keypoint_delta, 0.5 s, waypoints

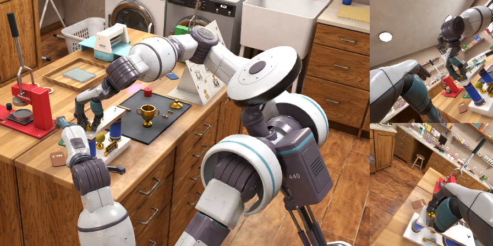R -258 905 1484, 0 100 -2, -88 1 48, 13, tips 21 41 153, 34 75 154, 9 75 154. L -286 858 1272, -38 66 65, 33 75 -57, 119, tips 21 14 152, 30 -130 154, 6 -130 154. Base. Camera 1081, 4 51 86, 100 -8 0

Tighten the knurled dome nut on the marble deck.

R498498496472500501528499509t502522493i497489496m499490496 L500500499500500501500500500i500500500m500500500 B500500500
